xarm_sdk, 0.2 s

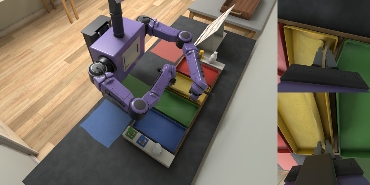R 376 78 842, 3 26 -97, -8 -96 -26, 14. L 570 62 843, 2 26 -96, -8 -96 -26, 15. Base. Camera 561 -630 1800, -30 47 -83, 87 50 -3
right.set_servo_cartesian([376.5, 78.3, 842.4, -165.1, -0.3, -4.8])
right.set_gripper_position(131)
left.set_servo_cartesian([569.6, 61.7, 843.1, -164.8, -0.2, -4.7])
left.set_gripper_position(131)
base.move(0.0, 0.0, 0.0)

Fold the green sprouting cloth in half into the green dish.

right.set_servo_cartesian([377.4, 79.1, 849.3, -165.5, 0.0, -4.8])
right.set_gripper_position(185)
left.set_servo_cartesian([570.5, 62.4, 850.0, -165.1, 0.2, -4.7])
left.set_gripper_position(185)
